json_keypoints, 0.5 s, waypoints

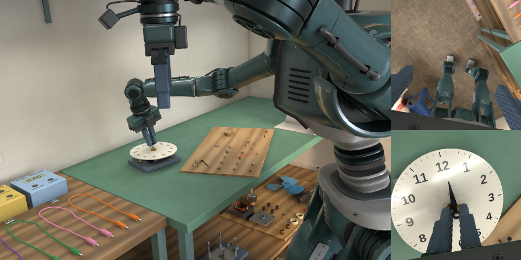R 493 -517 82, -17 -19 -97, -76 -60 25, 11. L 392 140 410, 0 0 -100, 0 -100 0, 110. Base. Camera 352 837 571, -1 -95 -32, -100 3 -5
{"right": {"points": [512.7, -494.7, 198.3, 504.6, -507.8, 78.3, 481.0, -526.3, 85.9]}, "left": {"points": [392.0, 140.5, 530.2, 392.0, 75.5, 410.2, 392.0, 205.5, 410.2]}, "base": [0.0, 0.0, 0.000]}

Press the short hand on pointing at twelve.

{"right": {"points": [511.7, -497.1, 191.4, 500.2, -510.8, 72.3, 485.2, -523.3, 76.9]}, "base": [0.0, -0.1, 0.000]}
